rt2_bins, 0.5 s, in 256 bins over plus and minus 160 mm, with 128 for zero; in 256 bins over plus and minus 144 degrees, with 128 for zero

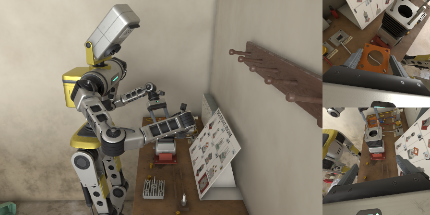R 421 -119 250, -26 72 -64, 94 34 0, 108. L 304 231 146, 41 -52 -75, -78 -62 0, 79. Base. Camera 522 -1214 830, -14 91 -38, 99 15 1

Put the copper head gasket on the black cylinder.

0 128 128 128 128 128 128 5 152 67 201 125 126 113 93 128 128 128
